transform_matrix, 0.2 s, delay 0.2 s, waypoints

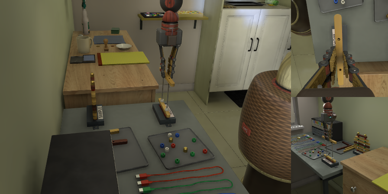R 499 -174 987, -1 0 -100, 100 6 -1, 15. Base. Camera 735 781 1384, -14 -88 -46, -99 14 3
matrix: -0.063 0.998 -0.009 0.499 0.998 0.063 0.000 -0.174 0.001 -0.009 -1.000 0.987; gripper: 0.015
base: 0.000 0.000 0.000

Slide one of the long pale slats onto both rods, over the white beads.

matrix: -0.062 0.998 -0.009 0.499 0.998 0.062 0.001 -0.174 0.001 -0.009 -1.000 0.957; gripper: 0.000
